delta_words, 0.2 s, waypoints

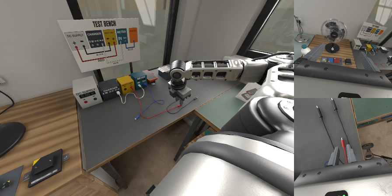R 181 374 402, 28 95 15, 47 0 -88, 23. L -393 -14 -182, -37 29 88, 92 -2 39, 110. Base. Head -39 41. Camera 423, 0 66 75, 100 0 0

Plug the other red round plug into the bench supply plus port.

R right 1 down 4 away 1 close 4 B500500500 E501500
